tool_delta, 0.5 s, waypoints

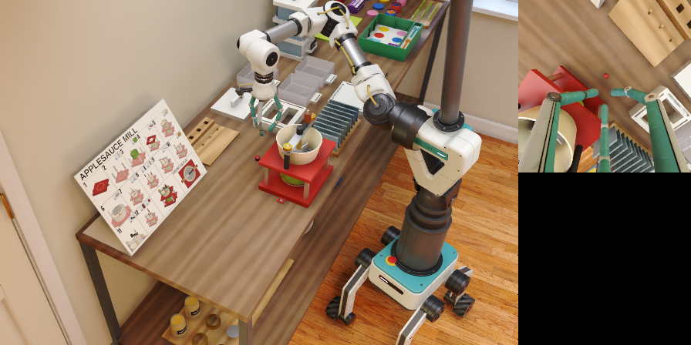R 20 1200 1483, 1 100 -1, 26 1 96, 29, tips 0 -21 200, 18 10 200, -18 10 200. Base. Camera 2119, 0 69 73, 100 0 0

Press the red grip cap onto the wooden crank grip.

R522495602500501494501t500499501i500500500m500500500 B500500500
